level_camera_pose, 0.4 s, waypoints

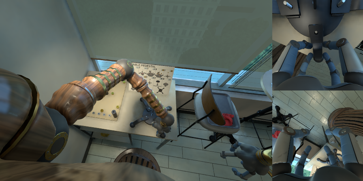R 554 769 31, 0 100 0, -95 0 31, 80, tips 0 -50 179, 50 0 179, 0 50 179, -50 0 179. L 196 996 272, 0 100 9, 39 -8 92, 50, tips 0 35 178, 33 -5 177, 4 -34 177, -34 6 177. Base. Camera 1903, 0 84 55, 100 0 0
R639692258500600500405500531080t500500500i500500500m500500500r500500500 L549749318500600509539492592050t500500500i500500500m500500500r500500500 B500500500

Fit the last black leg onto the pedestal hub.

R639692258500600500405500531079 L549749318497599512538490592057t500503501i505505502m497496502r495494502
